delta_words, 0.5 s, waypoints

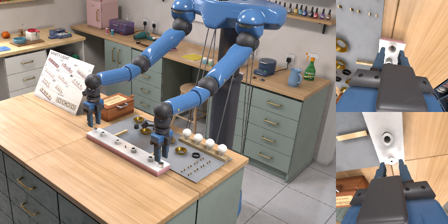R -333 918 1790, 0 100 0, -66 0 -75, 38. L 9 919 1491, 1 100 0, -66 0 -75, 38. Base. Camera 999, 2 43 90, 100 -4 0

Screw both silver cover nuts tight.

R down 28 tipaway 0 L down 28 tipaway 0 B500500500
